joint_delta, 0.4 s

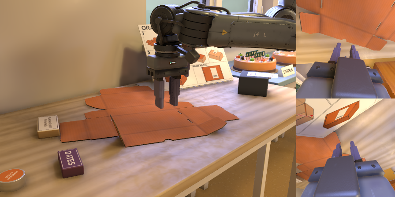R joints 12 1 -17 85 36 -97 47, 483 -189 867, 0 0 -100, -91 -41 0, 30. L joints 6 -4 6 94 -27 -100 -29, 463 226 886, 1 -1 -100, -76 -65 0, 32. Torso joints 633. Base. Camera 326 965 1133, 23 -92 -30, -97 -24 0

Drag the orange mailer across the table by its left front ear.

R503498499497500501500500 L557514510431497514478518
